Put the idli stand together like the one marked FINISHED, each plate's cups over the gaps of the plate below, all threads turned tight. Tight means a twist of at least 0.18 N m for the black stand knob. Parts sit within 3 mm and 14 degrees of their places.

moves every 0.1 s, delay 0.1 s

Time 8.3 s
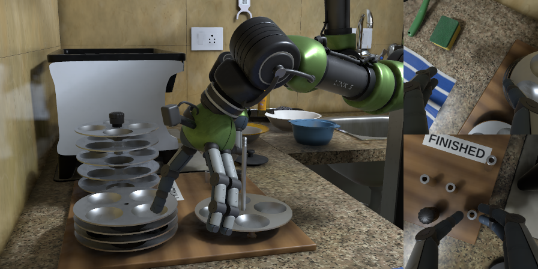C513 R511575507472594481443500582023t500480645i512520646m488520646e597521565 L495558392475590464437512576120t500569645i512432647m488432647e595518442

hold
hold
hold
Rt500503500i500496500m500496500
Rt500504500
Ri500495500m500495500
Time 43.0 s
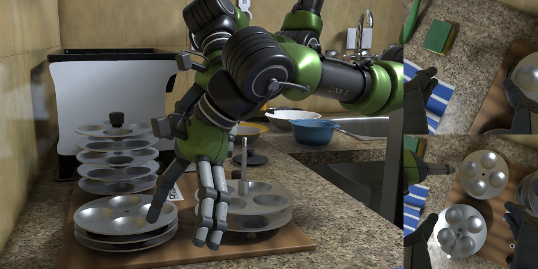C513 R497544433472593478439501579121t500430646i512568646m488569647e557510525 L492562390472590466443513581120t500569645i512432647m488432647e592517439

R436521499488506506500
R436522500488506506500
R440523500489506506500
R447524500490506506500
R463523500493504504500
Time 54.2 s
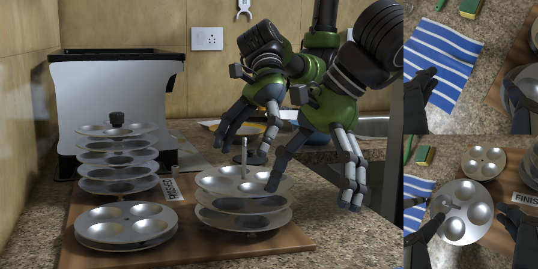C513 R519548447461584462444511582090t500446646i512552647m488553647e580521551 L535552396472590466442513581120t500569645i512432647m488432647e621522458

R486518560510491496500t500511500i500488500m500489500 L431512488500505500500
R482522561511490496500t500511500i500488500m500489500 L431512489500505500500
R481524561511490495500t500511500i500490500m500488500 L431512489500505500500
R481526556511491495500t500505500i500495500m500495500 L434512489500504501500
R482527548509492496500t500505500i500496500m500495500 L439513490500504501500
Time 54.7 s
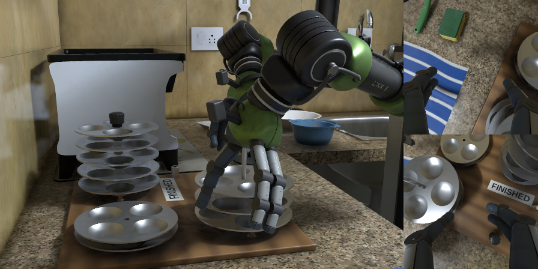C513 R515554470470590469434504575056t500462646i512535647m488537647e582522557 L507557391471590468448513584120t500569645i512432647m488432647e602520444

R485525532507495497500t500504499i500497499m500497499 L455515493
R490523517t500511497i500492498m500492498 L472517496
R495515507t500504499i500497499m500497499 L487513498
R498508503t500499501i500501501m500500501
Rm500502501
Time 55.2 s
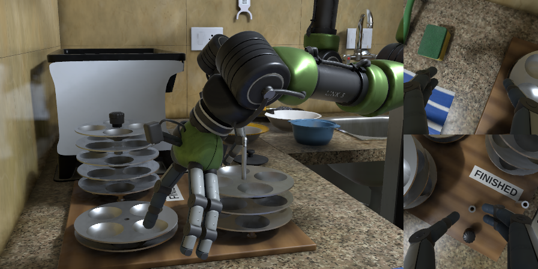C513 R509564482476594475429501571039t500472644i512528645m488529646e581522557 L490564388469590469450513586120t500569645i512432647m488432647e589516437

Rt500497501
hold
R500500500 L500500501
hold
hold
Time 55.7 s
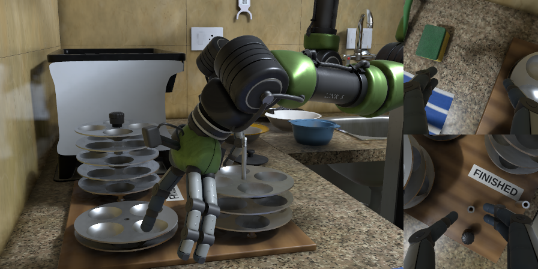C513 R509565482476594476429500571045t500468646i512530647m488531647e581522557 L489564388469590469450513586120t500569645i512432647m488432647e589515437

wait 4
R501500500
hold
hold
hold
R500506499t500505500i500495500m500496500
R499512497m500490500
R499519497t500506500i500495500m500495500
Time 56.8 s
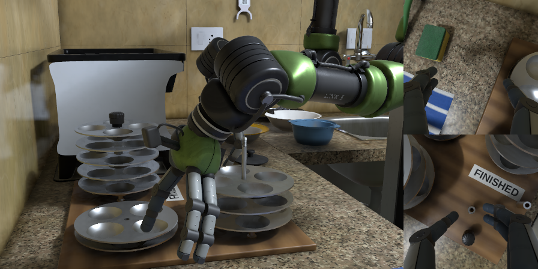C513 R509566482476594476429500571042t500470646i512529647m488529647e581522557 L489565388469590469450513586120t500569645i512432647m488432647e589515437

R499522497t500506500i500495500m500495500
R500522499t500506500i500495500m500496500
R500519500t500507498i500494499m500493499
R500514500t500502500i500497500m500497500
R500509501
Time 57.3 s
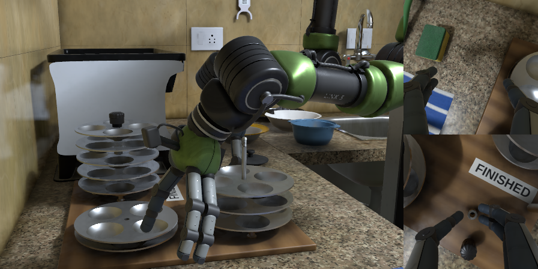C513 R508574481476594476429500571024t500479645i512521646m488520646e580522556 L489565388469590469450513586120t500569645i512432647m488432647e589515437

Rm500501500
R501502501
hold
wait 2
Rt500505500i500495500m500496500
hold
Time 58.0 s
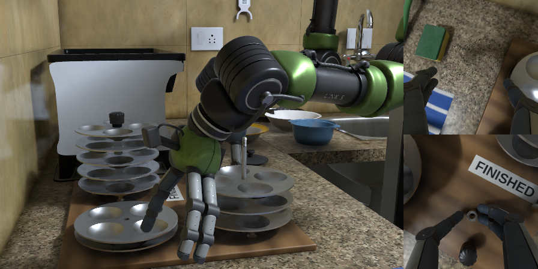C513 R508576481476594476429500571025t500478646i512520647m488520646e580522556 L489565388469590469450513586120t500569645i512432647m488432647e589515437

Rt500506500i500495500m500496500
Rt500505500i500495500m500495500
Ri500496500
Rt500503499i500497499m500498500
Rt500509496i500493497m500494498
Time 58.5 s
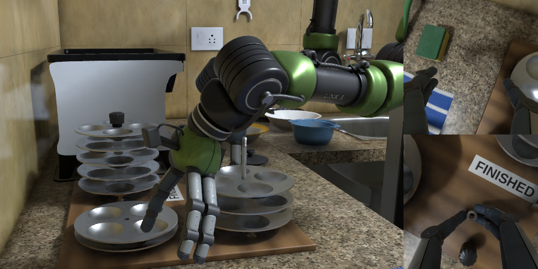C513 R508576481476594476429500571012t500485646i512514647m488515647e580522556 L489565388469590469450513586120t500569645i512432647m488432647e589515437

Rt500514494i500490496m500491496
Rt500511495i500492497
Ri500491497m500492497
R501497501t500508497
R501490501
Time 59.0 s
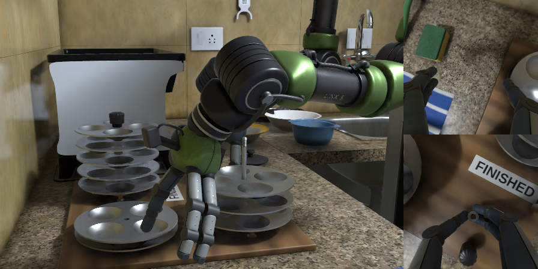C513 R508576481476594476429500571006t500489644i512512646m488513646e580522556 L489565388469590469450513586120t500569645i512432647m488432647e589515437

R501481499
R502469494500499500500i500492497m500493498
R504459486t500508497m500494498
R508454473501499500500t500507497i500493497
R511454462502499500500
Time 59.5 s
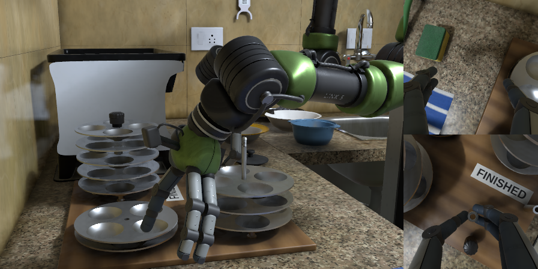C513 R508568479476594476429500570007t500489644i512512646m488513646e579522556 L489565388469590469450513586120t500569645i512432647m488432647e589515437

R513456453503499500500t500506498i500494498m500495498
R514457448
R515458446502499500500
R515458445502499500500
R515459445502499500500
